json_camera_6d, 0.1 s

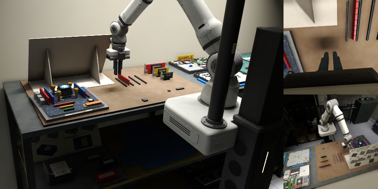R -123 -114 1458, -7 92 40, 84 -16 52, 12. Base. Camera 1430, 6 -92 -39
{"arm": {"position": [-0.123, -0.114, 1.458], "rotation": [-0.535, -0.368, 0.760, 0.842, -0.159, 0.515], "gripper": 0.012}, "base": [0.000, 0.000, 0.000]}

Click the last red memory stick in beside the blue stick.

{"arm": {"position": [-0.078, -0.125, 1.494], "rotation": [-0.528, -0.363, 0.768, 0.847, -0.166, 0.504], "gripper": 0.012}, "base": [0.000, 0.000, 0.000]}
